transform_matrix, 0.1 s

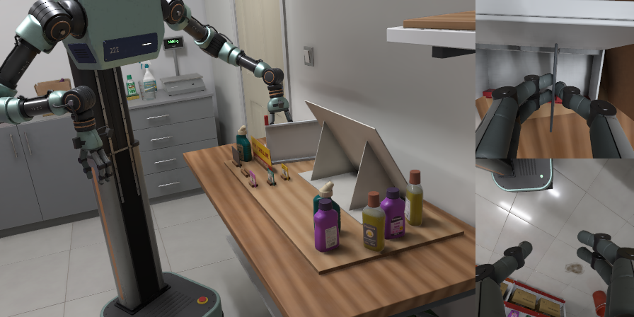R 233 -299 215, 0 0 -100, 100 0 0, 57, tips 0 -37 145, 12 36 146, -12 36 146. L 357 517 126, 19 -11 -98, -74 -67 -7, 0, tips 0 7 145, 12 -8 146, -12 -8 146. Base. Camera 1371 -968 667, -61 71 -34, 78 62 -10
right matrix: -0.003 1.000 0.004 0.233 1.000 0.003 -0.003 -0.299 -0.003 0.004 -1.000 0.215; gripper: 0.057; thumb: 0.000 -0.037 0.145; index: 0.012 0.036 0.146; middle: -0.012 0.036 0.146
left matrix: 0.645 -0.740 0.191 0.357 -0.734 -0.670 -0.114 0.517 0.212 -0.066 -0.975 0.126; gripper: 0.000; thumb: 0.000 0.007 0.145; index: 0.012 -0.008 0.146; middle: -0.012 -0.008 0.146
base: 0.000 0.000 0.000

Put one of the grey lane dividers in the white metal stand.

right matrix: -0.003 1.000 0.004 0.233 1.000 0.004 -0.002 -0.299 -0.002 0.004 -1.000 0.215; thumb: 0.000 -0.038 0.145; index: 0.012 0.037 0.146; middle: -0.012 0.037 0.146
left matrix: 0.647 -0.740 0.181 0.357 -0.734 -0.670 -0.116 0.517 0.207 -0.058 -0.977 0.126; thumb: 0.000 -0.006 0.139; index: 0.012 0.001 0.142; middle: -0.012 0.001 0.142
